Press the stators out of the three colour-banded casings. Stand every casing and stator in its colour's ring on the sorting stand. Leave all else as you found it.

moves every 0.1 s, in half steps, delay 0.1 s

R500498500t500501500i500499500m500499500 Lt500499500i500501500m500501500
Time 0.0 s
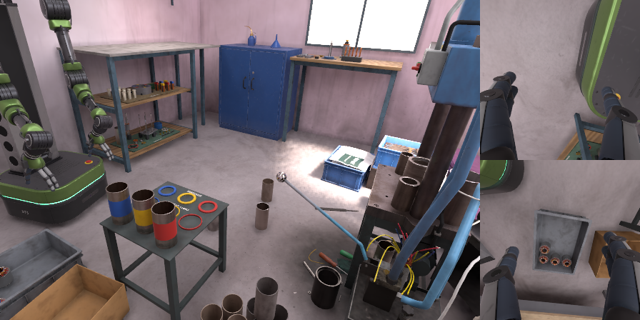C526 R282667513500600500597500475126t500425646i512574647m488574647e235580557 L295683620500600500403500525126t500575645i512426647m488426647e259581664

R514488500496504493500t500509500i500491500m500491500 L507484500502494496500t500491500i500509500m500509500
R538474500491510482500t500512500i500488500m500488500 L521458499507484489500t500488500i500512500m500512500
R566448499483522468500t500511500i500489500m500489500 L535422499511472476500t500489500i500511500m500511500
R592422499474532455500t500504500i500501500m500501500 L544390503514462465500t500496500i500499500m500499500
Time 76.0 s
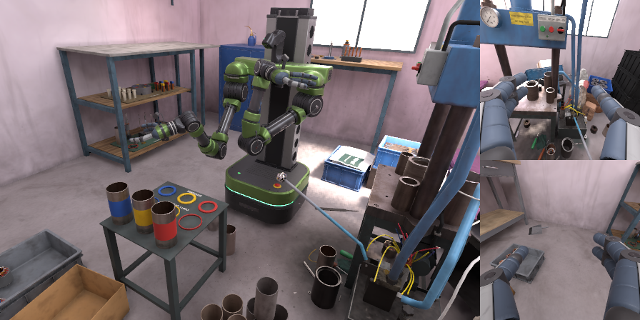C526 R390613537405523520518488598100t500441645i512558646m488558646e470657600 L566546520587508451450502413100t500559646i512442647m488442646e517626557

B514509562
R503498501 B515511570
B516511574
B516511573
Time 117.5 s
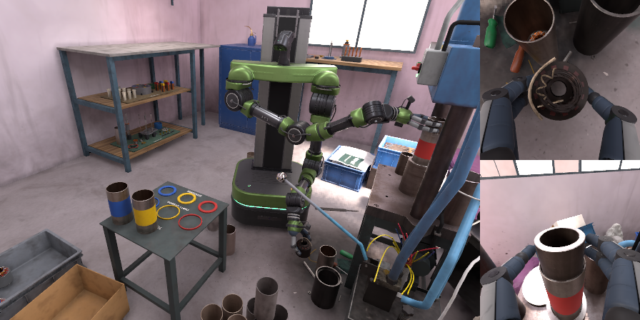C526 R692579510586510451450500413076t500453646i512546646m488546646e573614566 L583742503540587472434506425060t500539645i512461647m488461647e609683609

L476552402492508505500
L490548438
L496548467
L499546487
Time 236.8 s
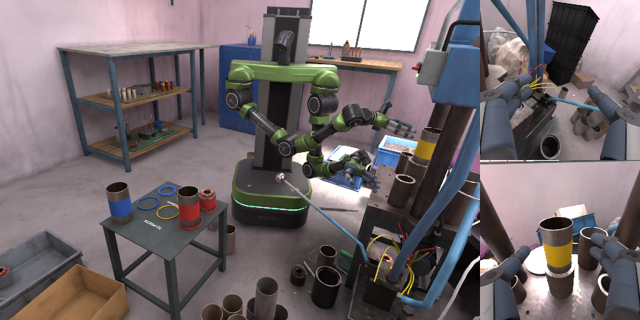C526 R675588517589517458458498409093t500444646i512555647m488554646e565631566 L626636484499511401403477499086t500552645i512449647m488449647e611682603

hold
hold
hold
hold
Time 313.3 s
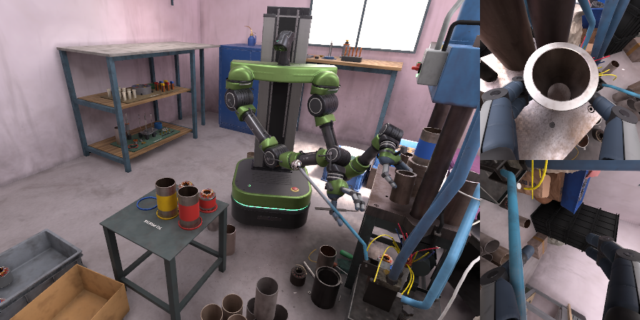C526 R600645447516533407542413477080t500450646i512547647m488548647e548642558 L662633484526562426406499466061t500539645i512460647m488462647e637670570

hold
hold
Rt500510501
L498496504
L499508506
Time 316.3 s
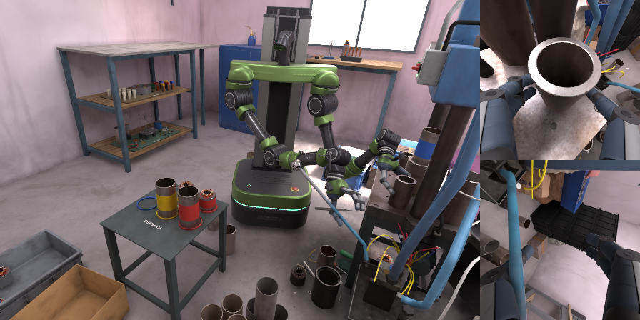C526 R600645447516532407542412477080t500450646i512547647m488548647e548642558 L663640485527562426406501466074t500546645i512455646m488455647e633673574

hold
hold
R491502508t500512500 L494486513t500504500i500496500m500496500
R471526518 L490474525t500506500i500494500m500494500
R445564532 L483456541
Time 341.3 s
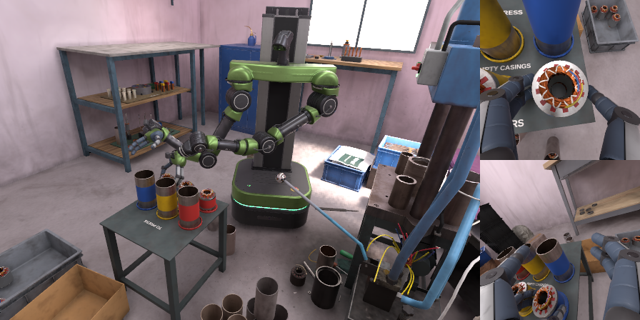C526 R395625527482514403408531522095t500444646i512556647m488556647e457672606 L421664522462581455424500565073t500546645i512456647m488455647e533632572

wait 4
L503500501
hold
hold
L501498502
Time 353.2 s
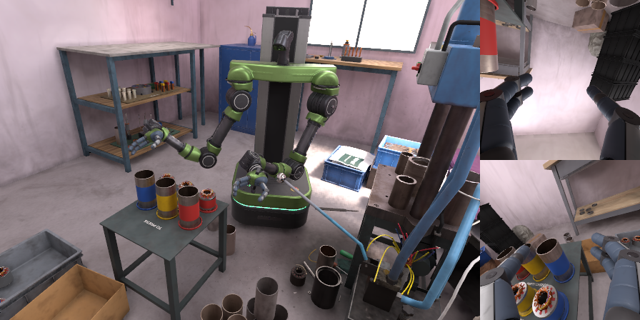C526 R395625527482514403408531522095t500443646i512556647m488556647e457672606 L511648473465515407594506466084t500551646i512450647m488450647e575672581

L517668501544520430500
L526666505545520432500
L536664508546522431500
L547662511546522431500
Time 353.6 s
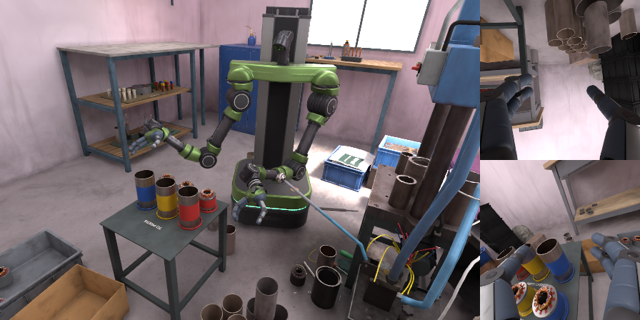C526 R395625527482514403408531522095t500443646i512556647m488556647e457672606 L512676472469549418587479455084t500551646i512450647m488450647e578673581

L556658514547524433500
L566652518547526433500
L577644521550526433500
L582636522551528435500
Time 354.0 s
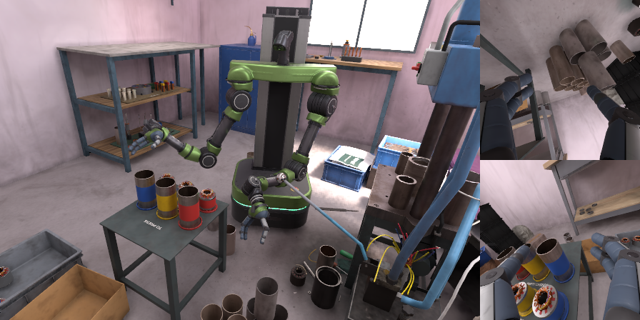C526 R395625527482514403408531522095t500443646i512556647m488556647e457672606 L521703475484576438568463437084t500551646i512450647m488450647e580674580

L590626524552528437500
L598618524552530439500
L605610524552530439500
L609602524554532440500
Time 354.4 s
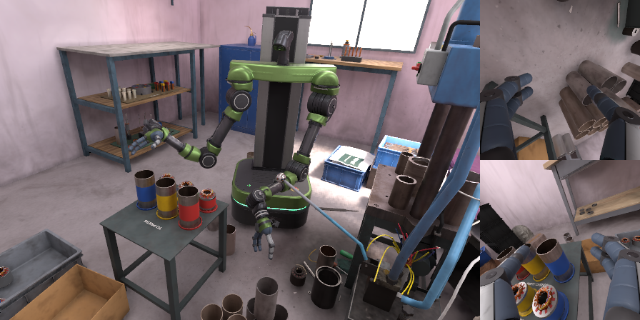C526 R395625527482514403408531522095t500443646i512556647m488556647e457672606 L535725478507592462543463418084t500551646i512450647m488450647e581673578

L615594522556534442500
L619584520558536445500
L612570517553534453500
L596552511545530462500
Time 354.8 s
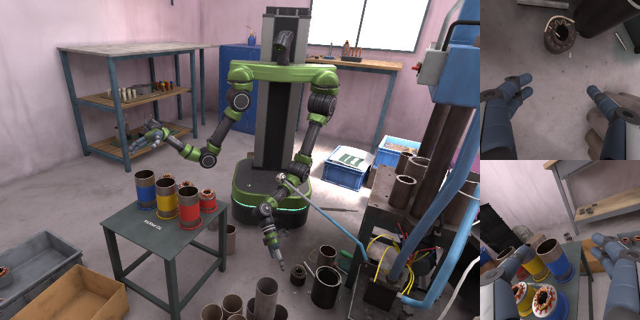C526 R395625527482514403408531522095t500443646i512556647m488556647e457672606 L554741482534593487517480403084t500551646i512450647m488450647e583672574

L571534508531522474500
hold
L517506501
hold
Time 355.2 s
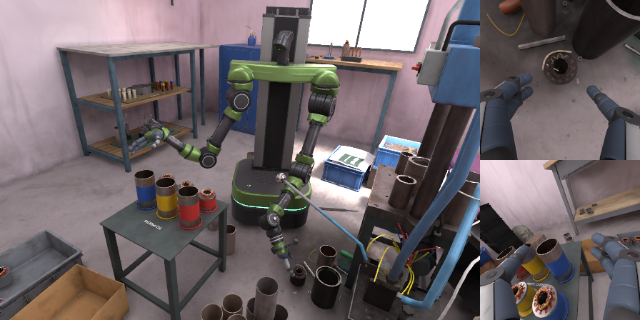C526 R395625527482514403408531522095t500443646i512556647m488556647e457672606 L567748484549587500501499400084t500551646i512450647m488450647e584671570

hold
L500498500500500500500
L503502501
L511520503
L523540502
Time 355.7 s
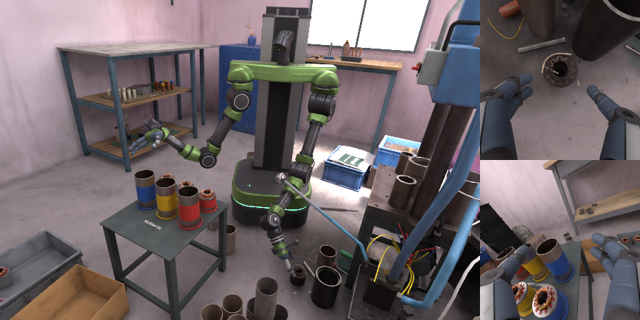C526 R395625527482514403408531522095t500444646i512556647m488556647e457672606 L568748484550587500500500400084t500551646i512450647m488450647e584671570

L533556503
L534560502
L534558502500500500500
L530552503
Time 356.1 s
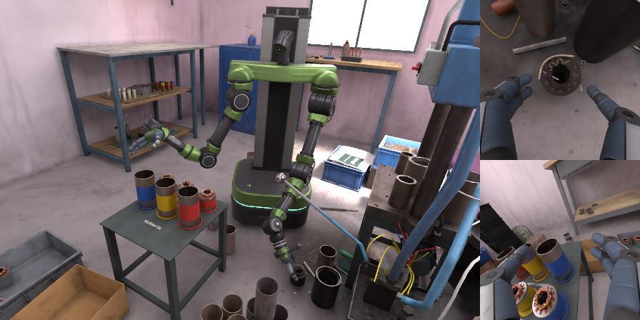C526 R395625527482514403408531522095t500444646i512556647m488556647e457672606 L572756484550587500500500400084t500551646i512450647m488450647e584670568

L524542501
L517530501
L510518501
L506508501
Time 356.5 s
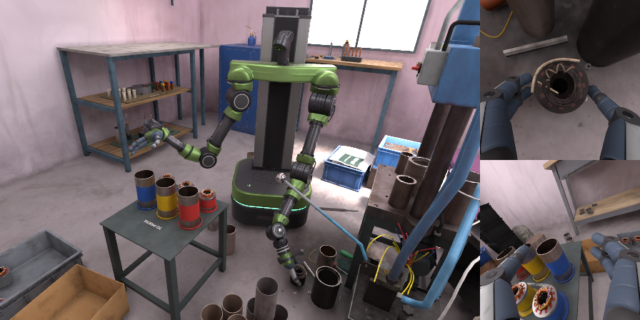C526 R395625527482514403408531522095t500444646i512556647m488556647e457672606 L576763484550587500500500400084t500551646i512450647m488450647e584669565

hold
Lt500496500i500504500m500504500
Lt500495500
Lt500495500i500505500m500505500
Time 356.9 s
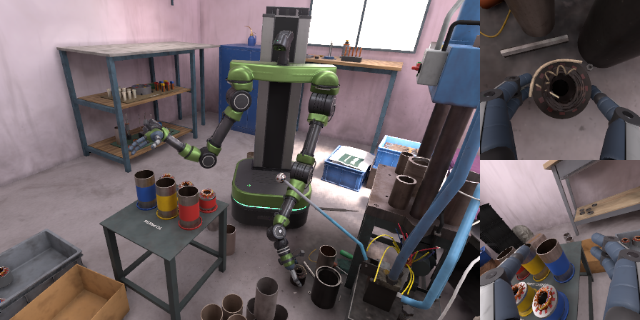C526 R395625527482514403408531522095t500443646i512556647m488556647e457672606 L577765484550587500500500400083t500551646i512450647m488450647e584668564

Lt500495500i500505500m500505500
Lt500495500i500505500m500505500
Lt500495500i500505500m500505500
Lt500495500i500505500m500505500
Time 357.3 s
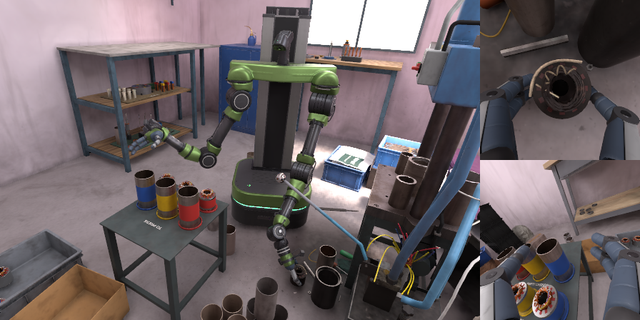C526 R395625527482514403408531522095t500444646i512556647m488556647e457672606 L577765484550587500500500400071t500545646i512456647m488456647e584668564

Lt500501500i500505500m500505500
Lt500501500i500505500m500505500
Li500500499m500505500
Lt500499500i500501500m500501500
Lt500485498i500510498m500509498
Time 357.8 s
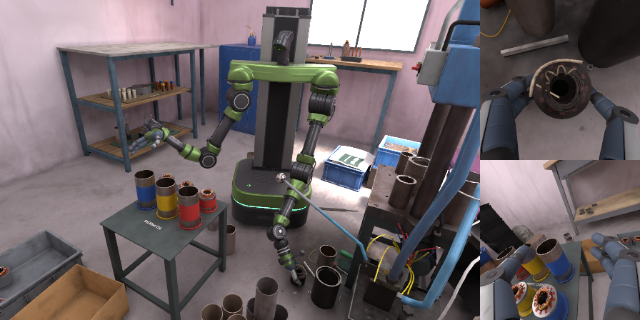C526 R395625527482514403408531522095t500443646i512556647m488556647e457672606 L577765484550587500500500400065t500543645i512461646m488462647e584668564

Lt500471494i500521496m500520496
Lt500462489i500529493m500528493
hold
Lt500463489i500530493m500530493
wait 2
L500492500
L500484500
L500470500
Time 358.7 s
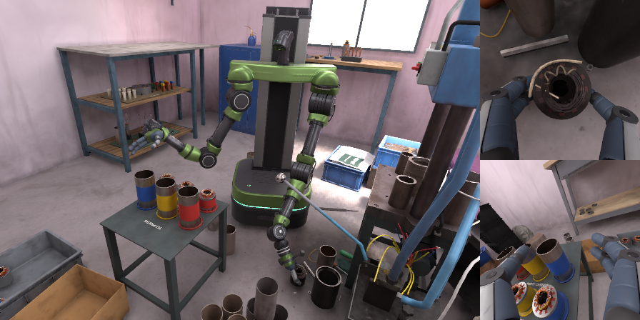C526 R395625527482514403408531522095t500443646i512556647m488556647e457672606 L577765484550587500500500400061t500541645i512462646m488463646e584668564

L498450501
L497422518499496498500
L499396548501492497500
L513402589503486493500
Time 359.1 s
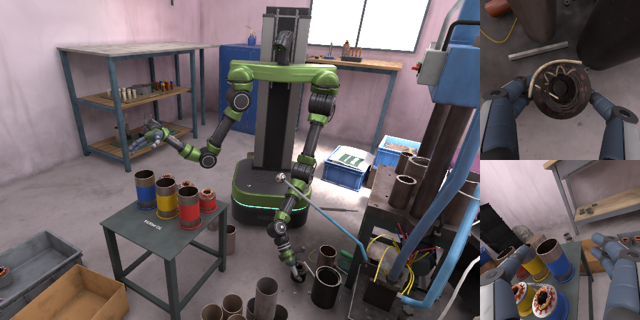C526 R395625527482514403408531522095t500444646i512556647m488556647e456672606 L577759485550587500501500400061t500541645i512462646m488463647e587672569

L531418622504482491500
L557438637503478489500
L579450637500474488500
L599454629498472489500
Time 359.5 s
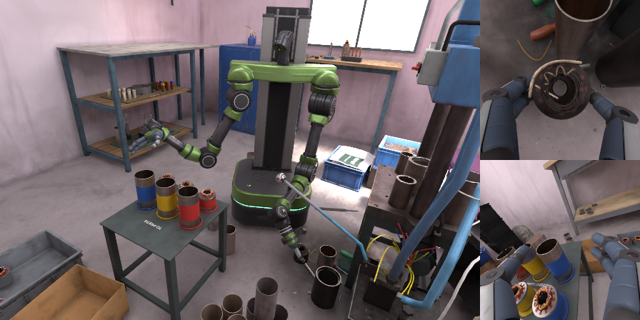C526 R395625527482514403408531522095t500443646i512556647m488556647e456672606 L583746504553584507511501401061t500541645i512462646m488463647e595679587

L615458619498468489500
L626462607496466490500
L635466595496464490500
L647472580496462490500
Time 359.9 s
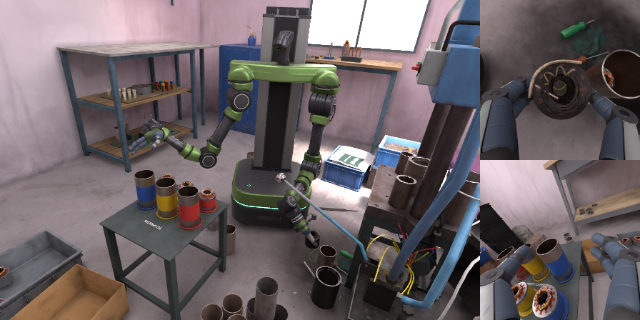C526 R395625527482514403407531522095t500444646i512556647m488556647e457672606 L601740523556582515528499404061t500541645i512462646m488463647e606683604

L656480568496462490500
L661492550496460490500
L665504534497458492500
L667520514498458497500
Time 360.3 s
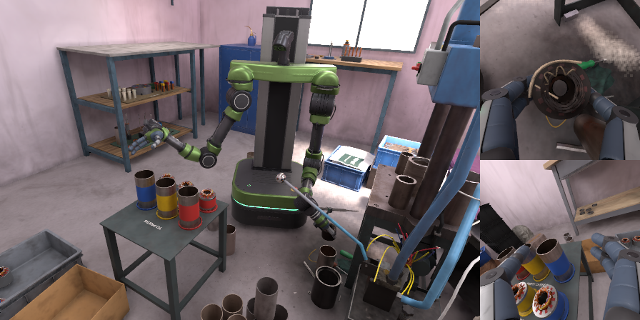C526 R395625527482514403407531522095t500443646i512556647m488556647e457672606 L626738534555580526547496412061t500541645i512462646m488463647e611682616

L670530500499460498500
L670538488498464501500
L671540483497466502500
L670538478496468505500
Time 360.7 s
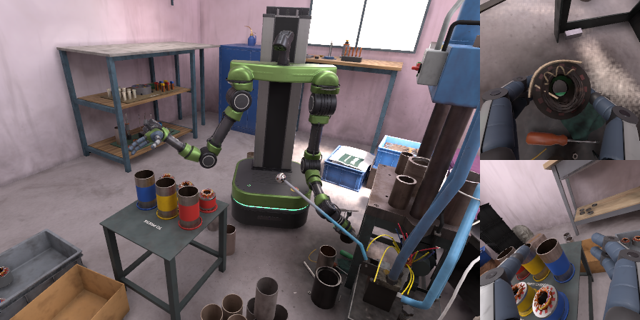C526 R395625527482514403407531522095t500443646i512556647m488556647e456672606 L652744534547580537566496425061t500541645i512462646m488463647e608682613

L672536480496470505500
L673530482495472508500
L674524488494474509500
L677514493492476510500
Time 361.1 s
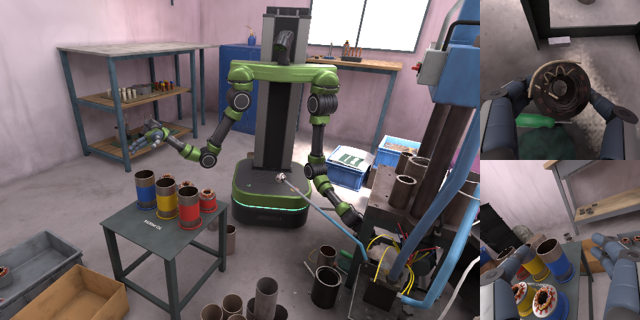C526 R395625527482514403407531522095t500443646i512556647m488556647e456672606 L679751532537582543578498437061t500541645i512462646m488463647e612682598

L674506500491476508500
L652498502492480505500
L623496504492484505500
L577510502
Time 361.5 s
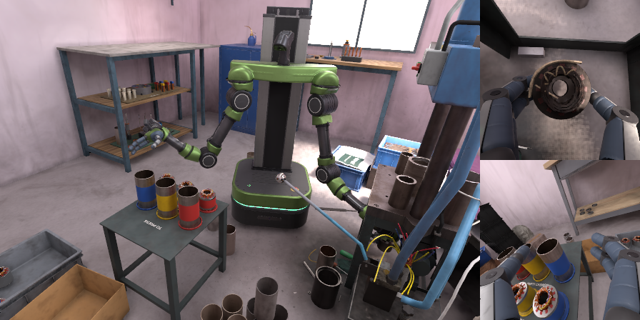C526 R395625527482514403407531522095t500444646i512556647m488556647e456672606 L705754532527585545585500448061t500541645i512462646m488463647e625678584

L541526498
L515538498
L507538496
L502530496
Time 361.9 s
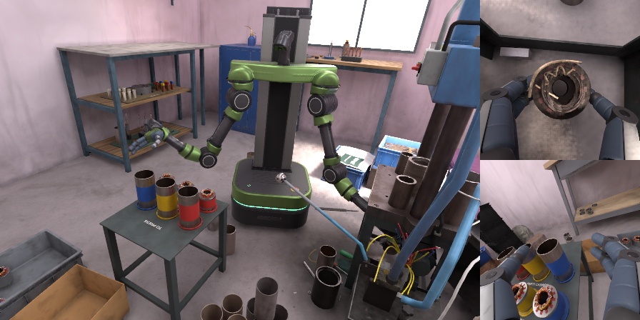C526 R395625527482514403407531522095t500443646i512556647m488556647e457672606 L712759532524587544587501450061t500541645i512462646m488463647e633674578

L501522497
L501514497
L500514500t500472494i500523496m500523495
Lt500490499i500508499m500508499
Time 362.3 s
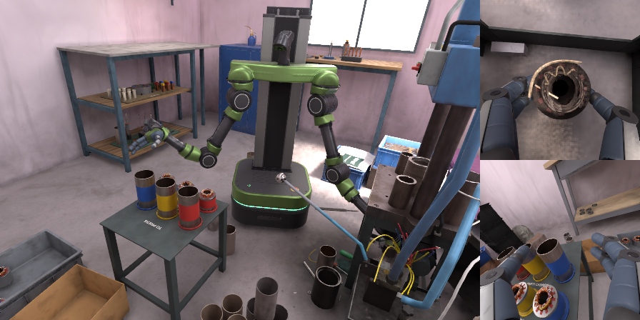C526 R395625527482514403407531522095t500444646i512556647m488556647e457672606 L712764532525587544587500450061t500541645i512462646m488463647e635673575

L501502497t500501500i500499500m500499500
Lt500502500i500498500m500498500
Lt500503500i500497500m500497500
Lt500503500i500496500m500496500
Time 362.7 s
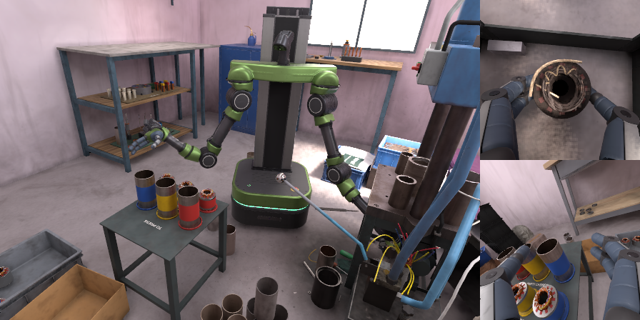C526 R395625527482514403407531522095t500443646i512556647m488556647e457672606 L712764532525587543587500450066t500544645i512460647m488461647e636672574

Lt500505500i500494500m500493500
Lt500503500i500495500
Li500497500m500496500
hold
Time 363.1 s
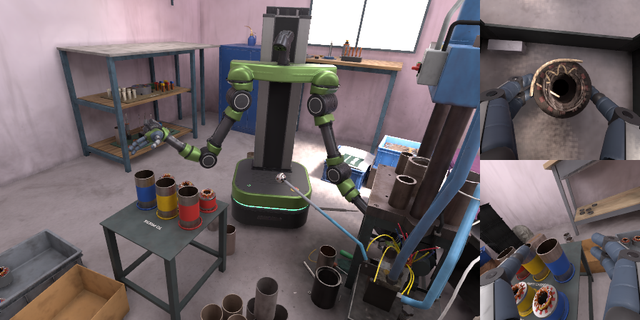C526 R395625527482514403407531522095t500443646i512556647m488556647e457672606 L712765532525587543587500450076t500548645i512455647m488455647e636672574

hold
hold
Lt500500501
hold
L498498501
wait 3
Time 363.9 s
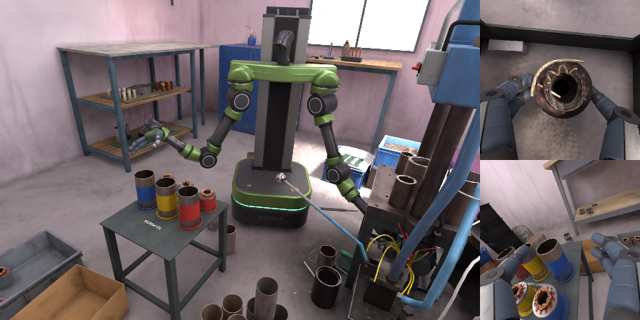C526 R395625527482514403407531522095t500443646i512556647m488556647e457672606 L712764532525587543587500450076t500548646i512454647m488454647e636672574

L496486493t500504500i500495500m500495500
L493470485
L487446475
L478432469500502500500t500504500i500496500m500496500
L451440462506512499500
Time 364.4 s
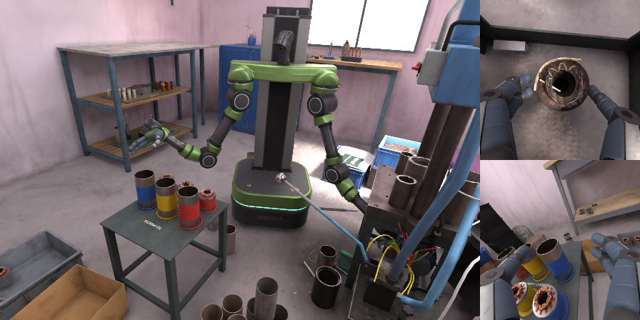C526 R395625527482514403407531522095t500443646i512556647m488556647e457672606 L711761530525587543587500450084t500551646i512450647m488450647e634673575

L418464464511526495500
L388500471518542491500
L373522485520552483500
L381498494517548471500
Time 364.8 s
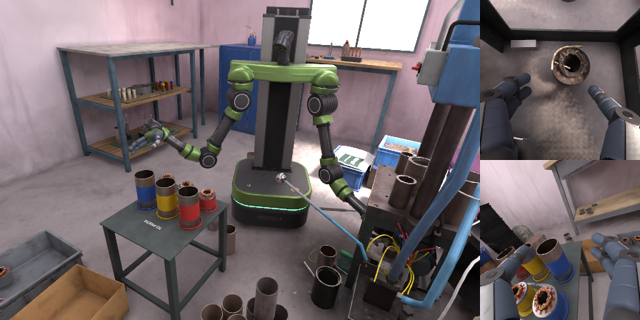C526 R395625527482514403408531522095t500443646i512556647m488556647e457672606 L700754525532584544581501441089t500554646i512448647m488448647e626676579

L400452499510534459500
L426400506496508455500
L443370514483484461500
L440364528473464476500
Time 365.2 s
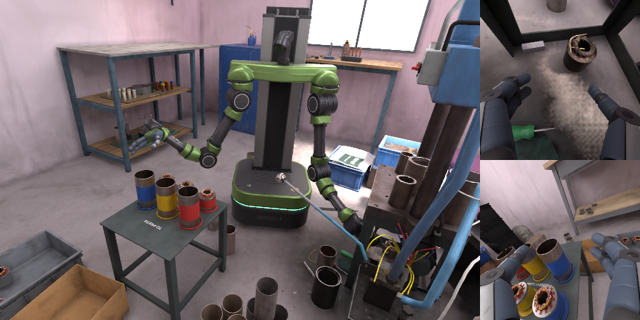C526 R395625527482514403408531522095t500444646i512556647m488556647e457672606 L684749524556573540566491425089t500554646i512448647m488448647e614681591

L426374539470456490500
L419406544475460501500
L422438542483470506500
L447468528491480508500
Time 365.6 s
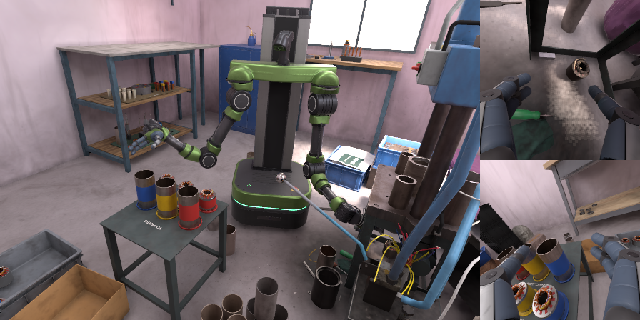C526 R395625527482514403408531522095t500443646i512556647m488556647e457672606 L673729529555573540577474441089t500554646i512448647m488448647e610682601

L470486516
L490496506499494503500
hold
hold
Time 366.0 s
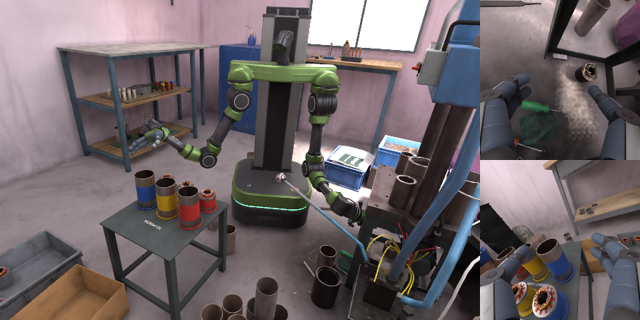C526 R395625527482514403408531522095t500443646i512556647m488556647e457672606 L666725533549577541582475449089t500554646i512448647m488448647e609683604

hold
B499500496
B497499486
B495498471
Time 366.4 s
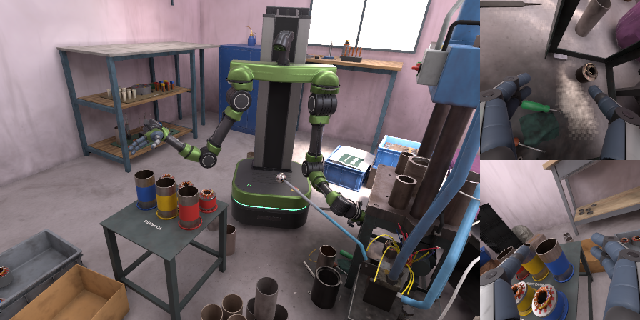C526 R395625528482514403408531522095t500443646i512556647m488556647e456672606 L665725533549576542582475449089t500554646i512448647m488448647e609683603

B492497456
B490497443
B488496433
B487496427
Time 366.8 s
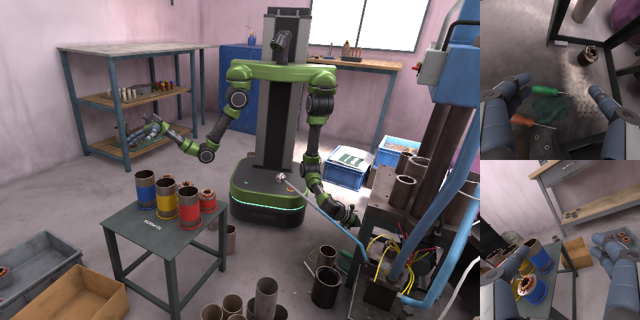C526 R381625556468514406412531535095t500443646i512556647m488556647e453672621 L649725522555576534574475438089t500554646i512448647m488448647e605683600

B486496426
B487496428
B488496433
B490496441
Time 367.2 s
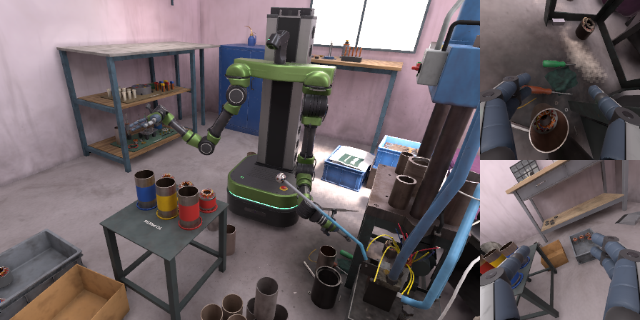C526 R367625600449514415421531553095t500444646i512556647m488556647e452672649 L623725510561576522559475424089t500554646i512448647m488448647e596683596

B492497454
B494498468
B497499484
hold
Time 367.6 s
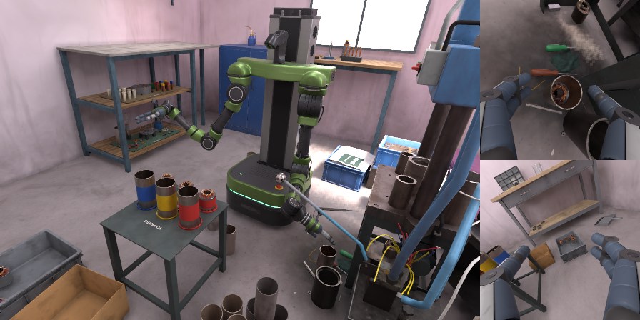C526 R364625627439514422428531562095t500444646i512556647m488556647e454672667 L606725506563576514549475417089t500554646i512448647m488448647e589683595

hold
hold
hold
L491510482504504488500
L480520465512508474500
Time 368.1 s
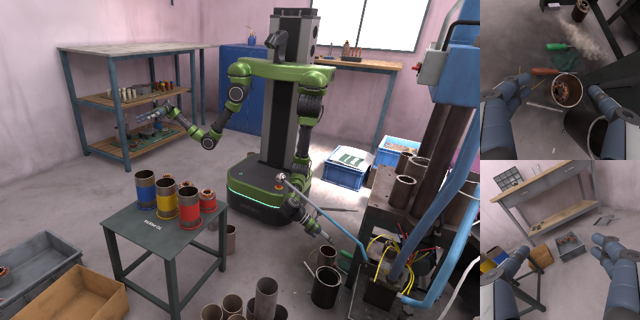C526 R364625627439514422428531562095t500443646i512556647m488556647e455672668 L606725506563576514549475417089t500554646i512448647m488448647e589683595

L453532451519514455500
L433538453524520440500
L419544468529528433500
L423548489530534432500
